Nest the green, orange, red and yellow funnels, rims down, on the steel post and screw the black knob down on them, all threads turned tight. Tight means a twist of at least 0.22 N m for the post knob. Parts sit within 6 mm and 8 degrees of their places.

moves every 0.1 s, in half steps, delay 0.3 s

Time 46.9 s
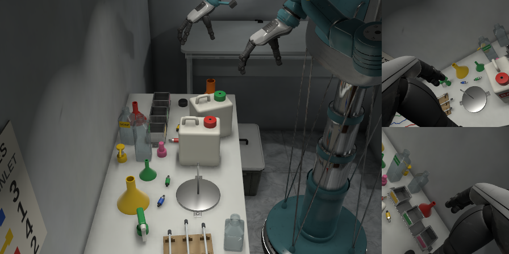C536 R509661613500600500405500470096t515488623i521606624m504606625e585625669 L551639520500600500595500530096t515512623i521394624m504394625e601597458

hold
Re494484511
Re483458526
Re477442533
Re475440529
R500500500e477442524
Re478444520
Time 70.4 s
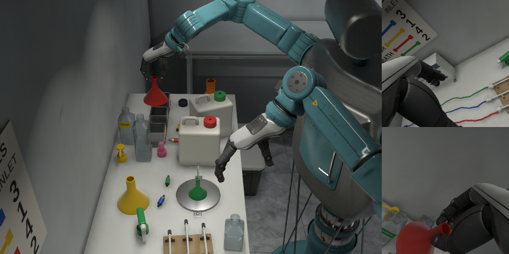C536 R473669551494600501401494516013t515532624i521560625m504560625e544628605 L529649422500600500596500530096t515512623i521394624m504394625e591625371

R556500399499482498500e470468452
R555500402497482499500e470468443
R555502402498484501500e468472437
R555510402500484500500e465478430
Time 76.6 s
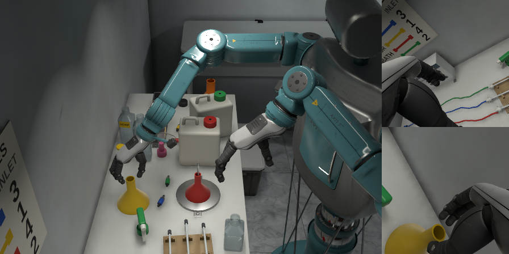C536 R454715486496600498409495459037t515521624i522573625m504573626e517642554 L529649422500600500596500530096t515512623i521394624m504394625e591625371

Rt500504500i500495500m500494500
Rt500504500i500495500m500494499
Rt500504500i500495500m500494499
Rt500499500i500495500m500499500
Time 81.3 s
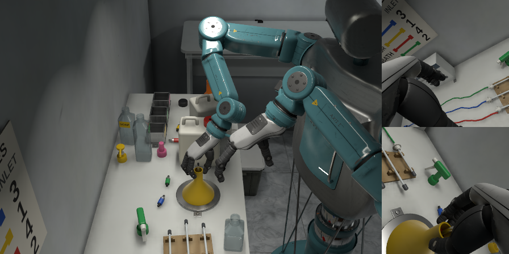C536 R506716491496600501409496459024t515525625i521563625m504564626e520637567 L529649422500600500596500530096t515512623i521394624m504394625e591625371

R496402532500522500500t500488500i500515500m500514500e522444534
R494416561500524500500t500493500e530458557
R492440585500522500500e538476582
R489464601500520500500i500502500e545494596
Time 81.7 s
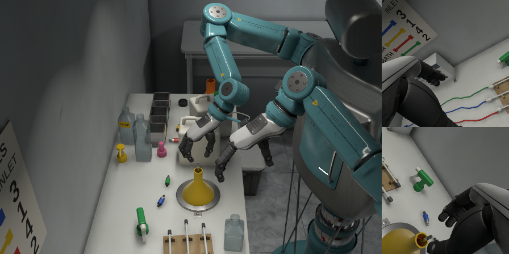C536 R506697493495600501405496469041t515517625i521573625m504574626e522627568 L529649422500600500596500530096t515512623i521394624m504394625e591625371

R489484610500518500500e552514602
R488494613500516500500e560528601
R488498613502516499500
R490502614502516499500
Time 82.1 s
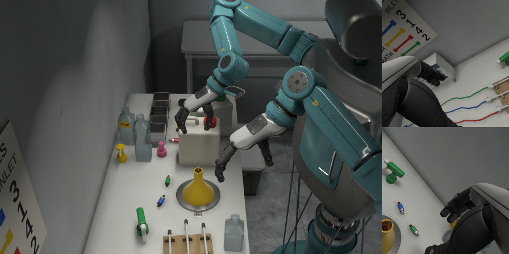C536 R504686512495600500401495485053t515512625i521581625m504581626e530621584 L529649422500600500596500530096t515512623i521394624m504394625e591625371

R494502613501518502500
R498502613501518502500
R502502611500518500500
R506500612502518499500
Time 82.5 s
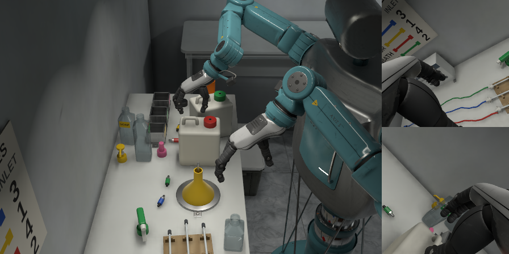C536 R502685536495600501400495496054t515512625i521581625m504581626e544629606 L529649422500600500596500530096t515512623i521394624m504394625e591625371

R511500612502518499500
R515502612500518500500e600574528
R522502612500518500500e600578518
R525502611500518500500e595572507
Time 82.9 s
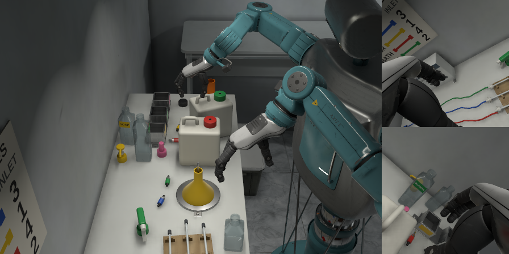C536 R503685560495600501401495509054t515512625i521581625m504581626e564643619 L529649422500600500596500530096t515512623i521394624m504394625e591625371

R531502608502518499500e587560497
R535502607502518499500e583550492
R537502606501518502500e578544486
R538506605500516500500e575540483
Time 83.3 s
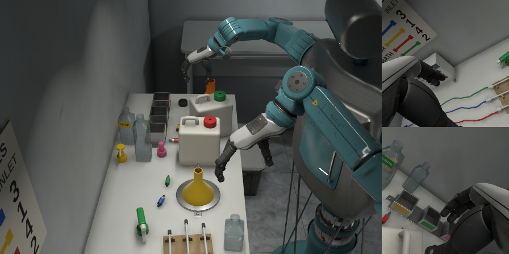C536 R508686584495600501403495522054t515512625i521581625m504581626e585659623 L529649422500600500596500530096t515512623i521394624m504394625e591625371

R538518603502518499500e565532480
R535532598502520499500e563528479
R532556584500522500500e555526476
R524572566500522500500e544526476
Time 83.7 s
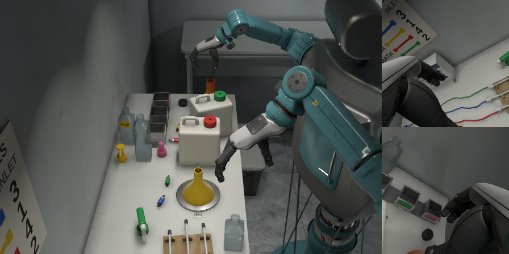C536 R516687606495600501406495534054t515512625i521581625m504581626e602669620 L529649422500600500596500530096t515512623i521394624m504394625e591625371

R516572539500518500500
R507556517501514502500e520506490
R502532504e510494498
Re504496500
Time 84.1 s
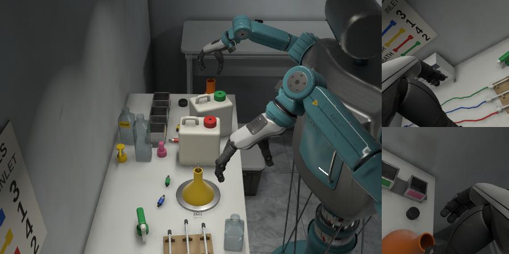C536 R522699622496600502413495548054t515512625i521581625m504581626e614675615 L529649422500600500596500530096t515512623i521394624m504394625e591625371

hold
R500500500
hold
hold
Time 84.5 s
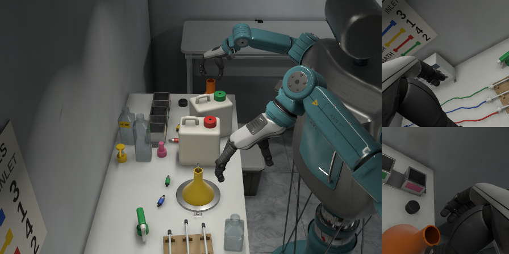C536 R523705623495600502415494552054t515512625i521581625m504581626e617675614 L529649422500600500596500530096t515512623i521394624m504394625e591625371

R500520500501500497500t501505500i500495500m501494499e502490504
R498540501501502497500e505482507
R498540501t500505500i500495500m500494500e509480507
R500528500t500504500i500495500m500495500e507482506
R502518499t500504500i500495500m500495500e506486504
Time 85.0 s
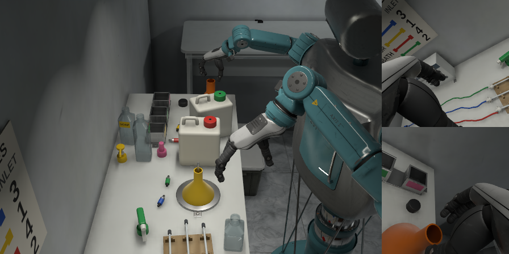C536 R523708624496600503415495552048t515515625i521578625m504578625e617675614 L529649422500600500596500530096t515512623i521394624m504394625e591625371

R500510500t500505500i500495500m500495500e502490504
R500506500t500505500i500495500m500495500e502490504
Rt500505500i500495500m500495500e503496501
Rt500505500i500495500m500495500
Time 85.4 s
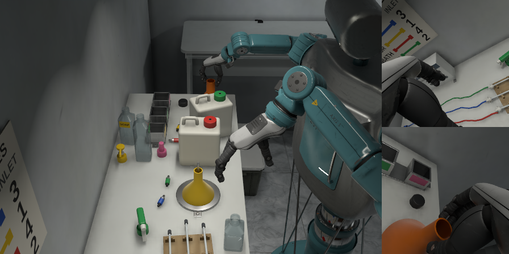C536 R522713624496600503415495553037t515520625i521572625m504572625e618671615 L529649422500600500596500530096t515512623i521394624m504394625e591625371

Rt500501500i500499500m500499500
R500496500t500507498i500497499m500499499
R500472500500496500500t501512497i500494498m500498498
R500442500500492500500t501515496i499491497m500496498
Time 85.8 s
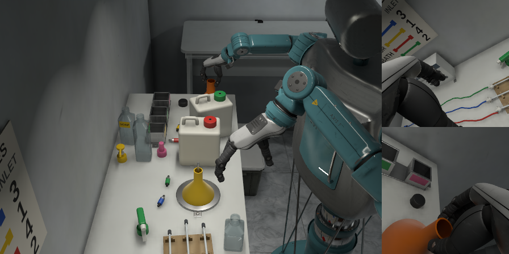C536 R522714624496600503415495553030t515523625i521568626m504567626e618670616 L529649422500600500596500530096t515512623i521394624m504394625e591625371

R500414500500490500500t501513497e496476510
R499396498500488500500t501513497i499490498m500495499e489480511
R498388494500486500500e477476513
R497388488500486500500e472474516
